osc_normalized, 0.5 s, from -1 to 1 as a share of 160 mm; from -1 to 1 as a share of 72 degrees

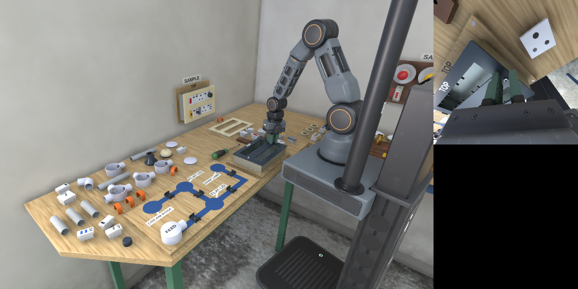R 386 -12 69, 1 0 -100, -42 -91 -1, 16. Base. Camera -288 922 626, 68 -57 -46, -65 -76 0

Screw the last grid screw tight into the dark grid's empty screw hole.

[0.000, 0.000, 0.000, -0.001, 0.000, 0.064, 1.00, 0.000, 0.000, 0.000]
